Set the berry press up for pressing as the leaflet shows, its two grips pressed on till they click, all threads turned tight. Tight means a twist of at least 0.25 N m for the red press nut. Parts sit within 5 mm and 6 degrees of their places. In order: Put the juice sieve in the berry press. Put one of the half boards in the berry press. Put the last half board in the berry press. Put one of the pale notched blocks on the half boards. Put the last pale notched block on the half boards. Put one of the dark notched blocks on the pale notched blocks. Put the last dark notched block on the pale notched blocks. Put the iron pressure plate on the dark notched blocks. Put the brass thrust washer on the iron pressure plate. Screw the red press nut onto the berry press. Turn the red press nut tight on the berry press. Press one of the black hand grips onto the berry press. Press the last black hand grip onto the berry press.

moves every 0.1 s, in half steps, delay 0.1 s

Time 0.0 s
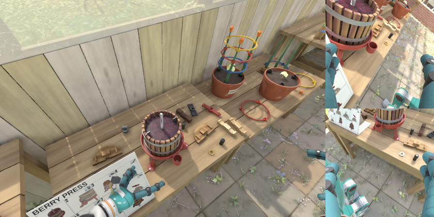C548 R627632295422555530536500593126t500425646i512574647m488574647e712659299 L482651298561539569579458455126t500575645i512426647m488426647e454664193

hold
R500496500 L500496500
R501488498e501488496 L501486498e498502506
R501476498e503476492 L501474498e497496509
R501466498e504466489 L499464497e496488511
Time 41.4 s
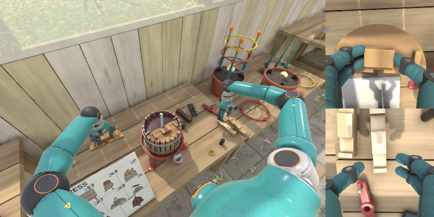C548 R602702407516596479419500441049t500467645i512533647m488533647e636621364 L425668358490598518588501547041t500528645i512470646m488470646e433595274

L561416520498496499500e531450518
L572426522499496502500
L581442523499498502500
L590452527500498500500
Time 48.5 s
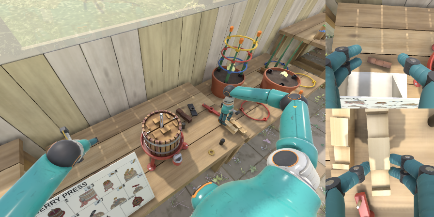C548 R605708404514597479419499441025t500479644i512521646m488521646e639622363 L417636318467580551584500554056t500537645i512464646m488463647e424584214

L463492437507500504500
L474494456505500503500
R500500500 L488496478
hold
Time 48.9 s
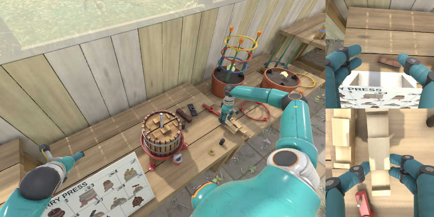C548 R605708404514597479419499441025t500479644i512521646m488521646e639622363 L411635308465576554584500554056t500537645i512464646m488463647e426591201

L500500500
L499500502
hold
hold
R494492498498514499500
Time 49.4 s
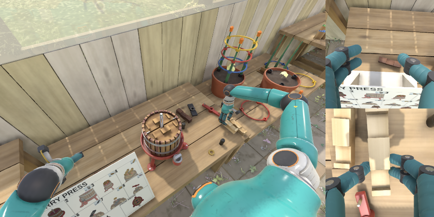C548 R605708404514597479419499441025t500479644i512521646m488521646e639622363 L411635308465577554584500554056t500537645i512464646m488463647e426591201

R487484494497530498500
R480476491495544497500
R473472489493554496500
R471468490492560497500
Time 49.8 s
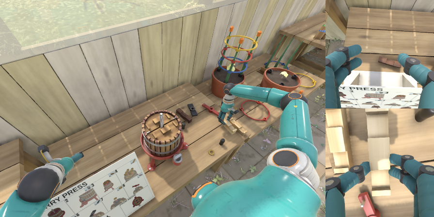C548 R601704402510596474407500463025t500479644i512521646m488521646e638621363 L411635308465577554584500554056t500537645i512464646m488463647e426591201

R472470488491562499500e501484498
R475472488493562500500
R473474487493560500500
R471476485492560502500
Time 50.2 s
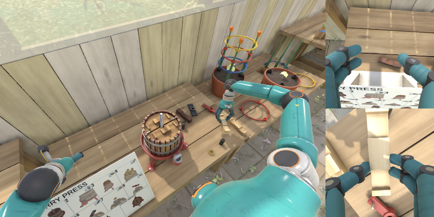C548 R595698400497594467400500508025t500479644i512521646m488521646e640618363 L411635308465577554584500554056t500537645i512464646m488463647e426590201

R471476485492560502500
R471478485493560503500
R471480485492562504500
R471482485492562504500
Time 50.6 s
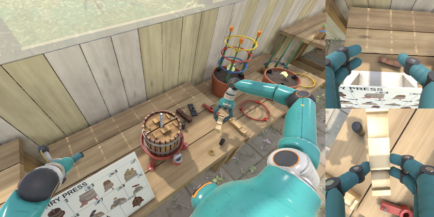C548 R588693396480592467414500551025t500479644i512521646m488521646e644615360 L411635308465577554584500554056t500537645i512464646m488463647e426590201

R471484485494560506500
R470486484496560507500
R468488483496562507500
R469490482496562507500
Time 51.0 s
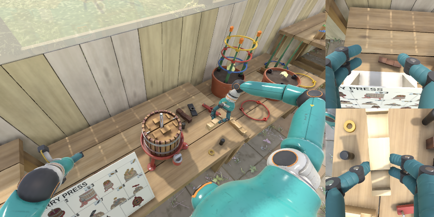C548 R581690393463590476445500584025t500479644i512521647m488521646e650609355 L411635308465577554584500554056t500537645i512464646m488463647e426590201

R469490482496560507500
R468494483497560508500
R466496482498560506500
R469498482498558506500
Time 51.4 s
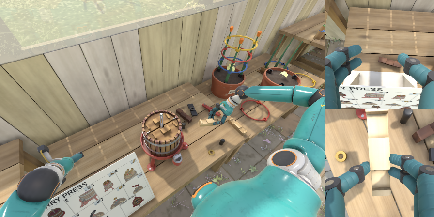C548 R574688390452588494488500599025t500479644i512521647m488521646e653603350 L411635308465577554584500554056t500537645i512464646m488463647e426590201

R471500483500554507500
R472502484501550506500
R473502487501544506500
R475502488501540506500
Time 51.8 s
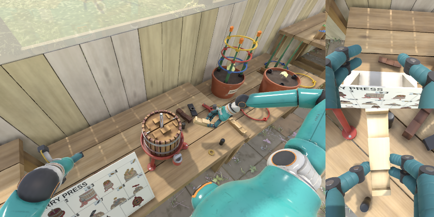C548 R567688386450585514526499597025t500479644i512521647m488521646e654602348 L411635308465577554584500554056t500537645i512464646m488463647e426590201

R476504486501540506500
R475506488501542506500
R475506488502542504500e484524520
R475504488504540505500
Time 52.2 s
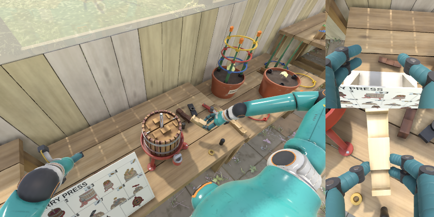C548 R562689384453584529553500585025t500479644i512521647m488521646e652606351 L411635308465577554584500554056t500537645i512464646m488463647e426590201

R478502493504532505500
hold
hold
hold
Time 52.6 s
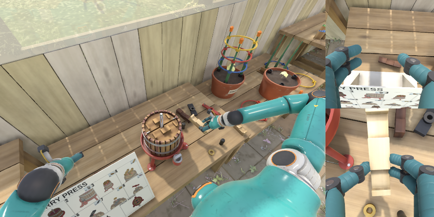C548 R559690382457582538567500574025t500479644i512521647m488521646e650609354 L411635308465577554584500554056t500537645i512464646m488463647e426591201

hold
R500492500i500479491 L498492499
R499472502502500501500e511500491 L501468498503500502500e503482495
R498452503503502502500e518500483 L503440499505500503500e506462492
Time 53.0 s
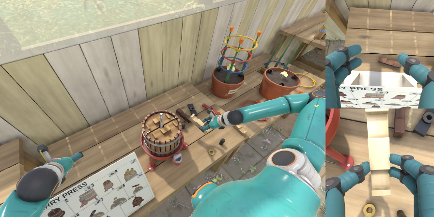C548 R558687383457582539567500575025t500479644i512521646m488521646e651609353 L411632308465576555584500554056t500537645i512464646m488463647e426590201

R502442501503502502500e522500478 L502438497e507452493
R503454499e519510479 L501462496e504460498
R503468499e515524478 L498474499e499474502
R501484498497500498500e510544475 L497490501497500498500e493494507
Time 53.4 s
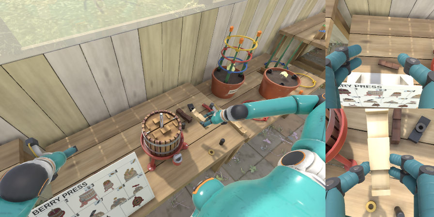C548 R558676383456580540567499574025t500479644i512521646m488521646e655611348 L411620307464574556584500554056t500537645i512464646m488463647e428581199

R502506497495500497500e505558479 L497518505493500496500e487518515
R503516495e501544488 L494546508e484534520
hold
R498490503
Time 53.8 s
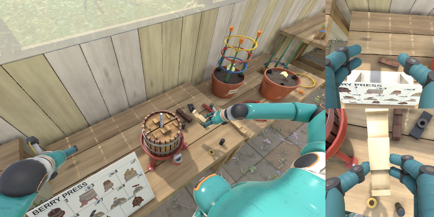C548 R559678382458582538567500574025t500479644i512521646m488521646e656619345 L411623308466577554584500554056t500537645i512464646m488463647e426584202

L502494497
B501500500
B510500500
B525501500
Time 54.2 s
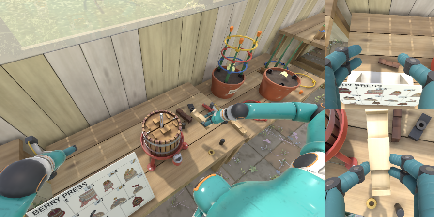C548 R559677383457582539567500574025t500479644i512521646m488521646e655619347 L411622308465576554584500554056t500537645i512464646m488463647e425584203

B538501500
B543502500
B538502501
B524501501
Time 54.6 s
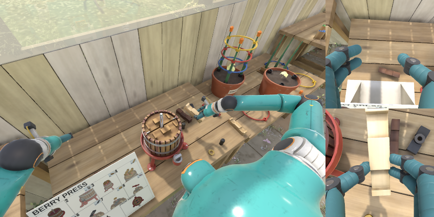C548 R548678398458582538567500574025t500479644i512521646m488521646e646619360 L400623324466577554584500554056t500537645i512464646m488463647e416584216

hold
hold
hold
hold
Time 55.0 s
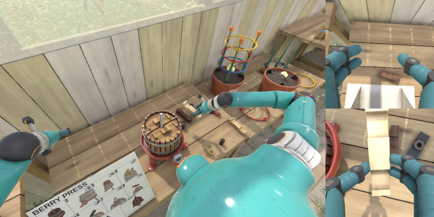C548 R548677398457582539567500574025t500479644i512521646m488521646e645619362 L400622323465576554584500554056t500537645i512464646m488463647e415583218

hold
hold
hold
hold
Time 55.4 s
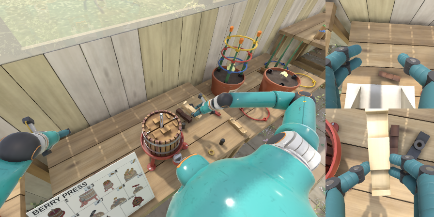C548 R547677399458582538567500574025t500479644i512521646m488521646e645619362 L399622324465577554584500554056t500537645i512464646m488463647e415583218

hold
hold
R488482507498484499500
R475462515498466496500
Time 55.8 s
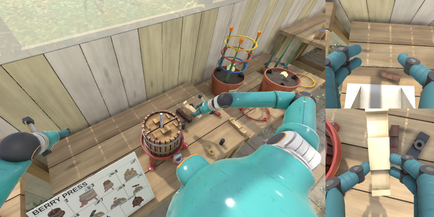C548 R546676399456582536563500577025t500479644i512521646m488521646e644618363 L399622324465577554584500554056t500537645i512464646m488463647e415584218

R464442521498452496500
R455434523496442495500
R448430523497436493500
R444436518497434493500
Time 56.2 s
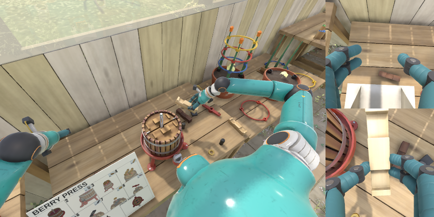C548 R537663404450585515528500596025t500479644i512521646m488521646e637613369 L399622324465577554584500554056t500537645i512464646m488463647e415583218

R442440511499432494500
R439446505502432494500
R436454498503434492500
R434462494503436492500
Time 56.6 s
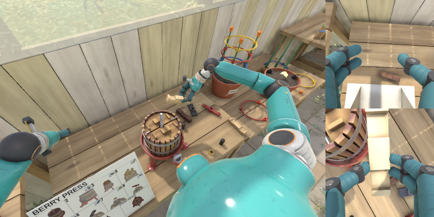C548 R524652405453588490479500598025t500479644i512521646m488521646e618615378 L399622324465577554584500554056t500537645i512464646m488463647e415583218

R430468489504434493500
R429474483504434493500
R425480476506436494500
R422486469505436496500
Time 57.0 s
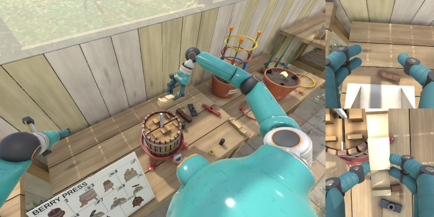C548 R509646401467590473436499577025t500479644i512521646m488521646e592613383 L399622324465577554584500554056t500537645i512464646m488463647e415583218

R421492463505434496500
R419496460507436497500
R424500456508436498500
R429500452508436498500
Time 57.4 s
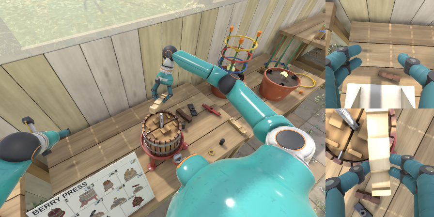C548 R493645393485592465407499538025t500479644i512521646m488521646e566608380 L399622324465577554584500554056t500537645i512464646m488463647e415583218

R438500449510436500500
R448498445509436501500
R462498443509434501500e439474469
R477498438508434503500e464472478
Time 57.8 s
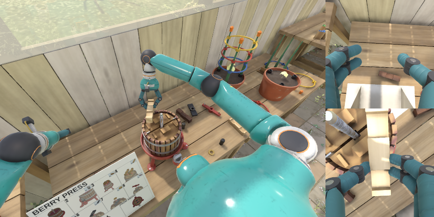C548 R482645381502595468400499490025t500479644i512521646m488521646e548603373 L399622324465577554584500554056t500537645i512464646m488463647e415584218

R497500433508436503500e497474498
R517506432507442504500e518474512
R522522450503458502500e523492513
R516526470502476501500e514506507
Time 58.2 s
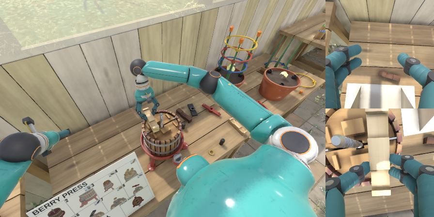C548 R484647368513596476413499451025t500479644i512521646m488521646e550599373 L399622324465577554584500554056t500537645i512464646m488463647e415583218

R507524486500490500500
hold
hold
hold
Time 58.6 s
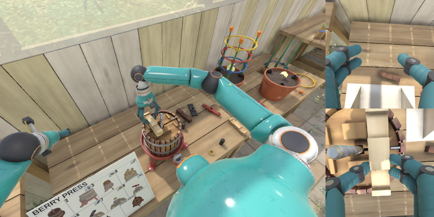C548 R484650367514596477415499447025t500479644i512521646m488521646e550600374 L399622324465577554584500554056t500537645i512464646m488463647e415583218

R506508494499498502500
R510516492501496503500
R509516494502496501500
R504512498
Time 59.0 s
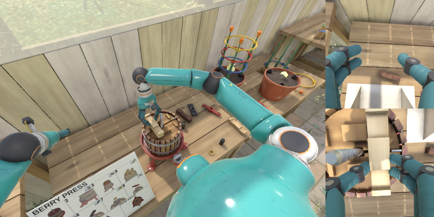C548 R486652366513596477417498445025t500479644i512521646m488521646e552602375 L399622324465577554584500554056t500537645i512464646m488463647e415584218

R502508501
R503506502
R503506502
R502508501
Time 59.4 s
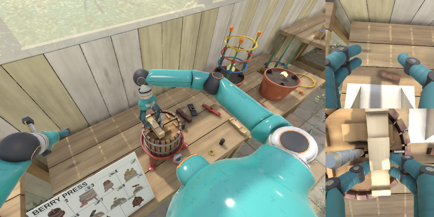C548 R487654366513596477417499445025t500479644i512521646m488521646e553603375 L399622324465577554584500554056t500537645i512464646m488463647e415583218

R500508500
R500508500
Rm500482494
hold
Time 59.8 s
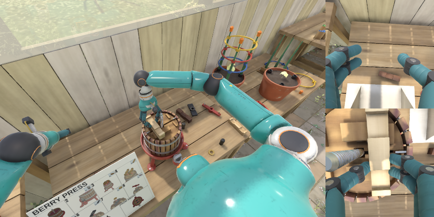C548 R487656366513596477417499445025t500479644i512521646m488521646e553604375 L399622324465577554584500554056t500537645i512464646m488463647e415584218

hold
R500490500
R500482500
R500478500
R500482500
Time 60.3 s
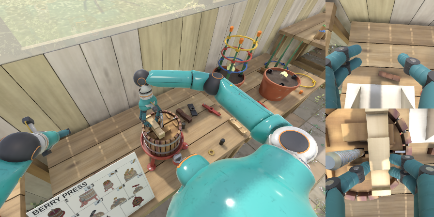C548 R487653366513597477417498445025t500479644i512521646m488521646e553602375 L399622324465577554584500554056t500537645i512464646m488463647e415583218

R500488500
hold
hold
hold
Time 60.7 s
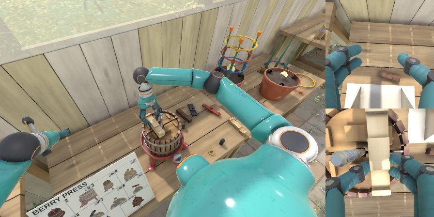C548 R487651366513596477417499445025t500479644i512521646m488521646e553602375 L399622324465577554584500554056t500537645i512464646m488463647e415583218

R497502498
R495506497502502501500
R495510497
R500510500
R503510502
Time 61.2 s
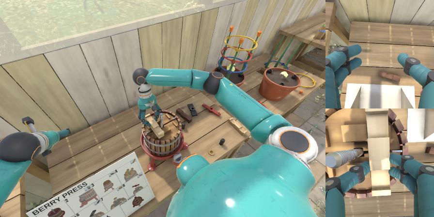C548 R486653365513597478416499445025t500479644i512521646m488521646e553603375 L399622324465577554584500554056t500537645i512464646m488463647e415583218

R505508503
R503506502
R502506501
R500508500
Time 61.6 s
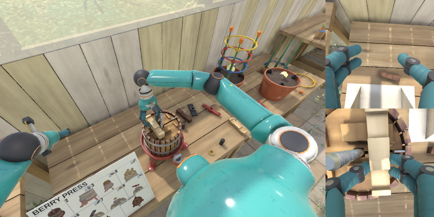C548 R486654366513597478416499445025t500479644i512521646m488521646e553604375 L399622324465577554584500554056t500537645i512464646m488463647e415583218

R498508499
hold
R500502500
hold
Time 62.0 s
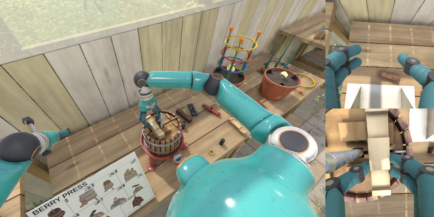C548 R486656366513597478416499445025t500479644i512521646m488521646e553604375 L399622324465577554584500554056t500537645i512464646m488463647e415583218

hold
R500506500
R501512498t500518493i500484494m500486496
R501510498t500506498i500494498m500495499
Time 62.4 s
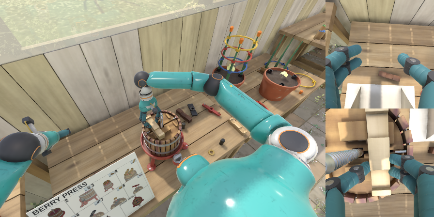C548 R486657366513597478416499445025t500479644i512521646m488521646e553605375 L399622324465577554584500554056t500537645i512464646m488463647e415583218

Rt500499500i500501500m500501500
Rt500498500i500502500m500502500
Rt500497500i500503500m500503500
hold
Rm500502500
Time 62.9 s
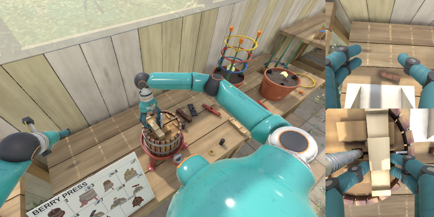C548 R487658366513597478416499445032t500475645i512524646m488524647e553605375 L399622324465577554584500554056t500537645i512464646m488463647e415584218

Ri500501500
Rt500499500i500501500
Ri500501500m500501500
Rt500498501i500501500
Ri500501500m500501500
hold
R502496501
R501478503
R498454503
